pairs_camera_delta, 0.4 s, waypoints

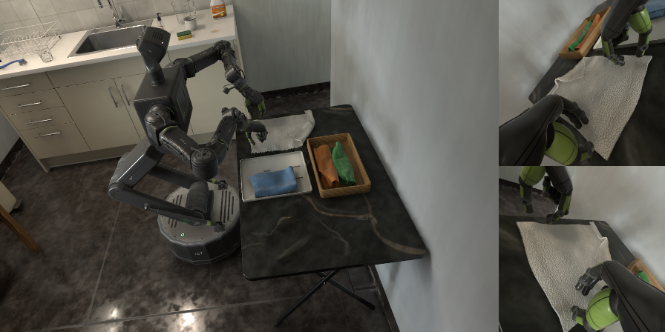R 36 -115 1611, 15 74 66, 83 -46 32, 25, tips 15 28 124, 24 68 125, 6 67 125, -10 40 64, -21 39 58. L 33 -260 1751, 15 74 66, -86 -24 45, 28, tips 15 -25 124, 24 -68 125, 7 -68 125, -10 -40 66, -21 -39 60. Base. Camera 1029, -15 -73 -66

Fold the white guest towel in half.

R: position x=-6 y=+0 z=-13 rotation rx=+3.1 ry=+15.8 rz=+13.9 grip=+3 thumb thumb_x=+0 thumb_y=-3 thumb_z=+0 index index_x=+0 index_y=+0 index_z=+1 middle middle_x=+0 middle_y=+1 middle_z=+0 ring ring_x=+0 ring_y=+0 ring_z=+2 little little_x=+0 little_y=+0 little_z=+1 | L: position x=-7 y=+3 z=+2 rotation rx=-2.8 ry=-14.2 rz=-13.0 grip=+1 thumb thumb_x=+0 thumb_y=-1 thumb_z=+0 index index_x=+0 index_y=+1 index_z=+0 middle middle_x=+0 middle_y=+0 middle_z=+0 ring ring_x=+0 ring_y=+0 ring_z=+0 little little_x=+0 little_y=+0 little_z=+0 | base forward=+0 left=+0 turn_left=+0.0
